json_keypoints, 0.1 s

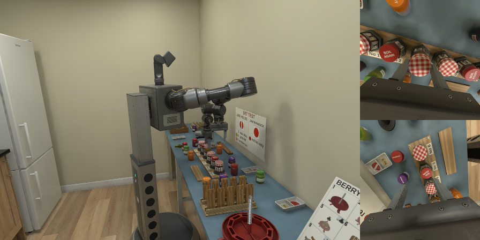R 359 -241 222, 0 0 -100, -91 42 0, 68. L 396 -50 122, -1 0 -100, -26 -97 0, 55. Base. Camera -492 -1348 692, 44 87 -22, 89 -46 -5
{"right": {"points": [359.5, -241.0, 342.0, 399.4, -259.3, 222.0, 319.4, -222.8, 222.1]}, "left": {"points": [397.1, -50.6, 242.1, 386.5, -86.2, 122.1, 405.8, -14.2, 122.1]}, "base": [0.0, 0.0, 0.000]}

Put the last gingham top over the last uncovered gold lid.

{"right": {"points": [359.7, -240.3, 342.1, 399.5, -258.6, 222.1, 319.5, -222.1, 222.1]}, "left": {"points": [397.1, -49.1, 234.2, 387.8, -82.3, 114.3, 405.5, -16.1, 114.2]}}
